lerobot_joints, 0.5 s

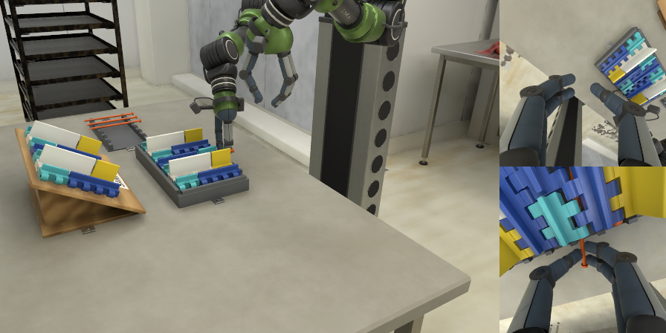R joints -31 1 81 26 -50 137, 440 41 39, 0 -1 -100, -45 -89 0, 0, tips 0 -8 145, 12 9 146, -12 10 147. L joints 13 2 113 39 -100 118, 483 240 231, 0 0 -100, 48 -88 0, 22, tips 0 20 145, 12 -19 147, -12 -19 147. Torso joints 826. Base. Camera 1066 879 482, -58 -69 -42, -77 64 1
{"right_j1.pos": -31.4, "right_j2.pos": 1.4, "right_j3.pos": 81.4, "right_j4.pos": 25.8, "right_j5.pos": -50.4, "right_j6.pos": 137.2, "right_grip.pos": 0, "right_thumb_x.pos": 0.0, "right_thumb_y.pos": -7.9, "right_thumb_z.pos": 144.9, "right_index_x.pos": 11.5, "right_index_y.pos": 9.3, "right_index_z.pos": 146.2, "right_middle_x.pos": -11.5, "right_middle_y.pos": 9.5, "right_middle_z.pos": 146.7, "left_j1.pos": 12.5, "left_j2.pos": 1.9, "left_j3.pos": 113.3, "left_j4.pos": 38.9, "left_j5.pos": -99.5, "left_j6.pos": 118.4, "left_grip.pos": 17, "left_thumb_x.pos": 0.0, "left_thumb_y.pos": 20.0, "left_thumb_z.pos": 145.4, "left_index_x.pos": 11.5, "left_index_y.pos": -19.1, "left_index_z.pos": 147.1, "left_middle_x.pos": -11.5, "left_middle_y.pos": -19.0, "left_middle_z.pos": 146.7, "t1.pos": 825.6, "forward.pos": 0.0, "left.pos": 0.0, "turn_left.pos": 0.0}

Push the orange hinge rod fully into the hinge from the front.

{"right_j1.pos": -38.4, "right_j2.pos": -2.5, "right_j3.pos": 85.7, "right_j4.pos": 21.0, "right_j5.pos": -47.9, "right_j6.pos": 145.9, "right_grip.pos": 0, "right_thumb_x.pos": 0.0, "right_thumb_y.pos": 6.5, "right_thumb_z.pos": 138.5, "right_index_x.pos": 11.5, "right_index_y.pos": -1.4, "right_index_z.pos": 141.5, "right_middle_x.pos": -11.5, "right_middle_y.pos": -3.1, "right_middle_z.pos": 141.6, "left_j1.pos": 12.5, "left_j2.pos": 1.9, "left_j3.pos": 113.3, "left_j4.pos": 38.9, "left_j5.pos": -99.5, "left_j6.pos": 118.4, "left_grip.pos": 18, "left_thumb_x.pos": 0.0, "left_thumb_y.pos": 19.9, "left_thumb_z.pos": 145.1, "left_index_x.pos": 11.5, "left_index_y.pos": -19.2, "left_index_z.pos": 147.0, "left_middle_x.pos": -11.5, "left_middle_y.pos": -19.5, "left_middle_z.pos": 146.5, "t1.pos": 825.6, "forward.pos": 0.2, "left.pos": 0.0, "turn_left.pos": 0.0}
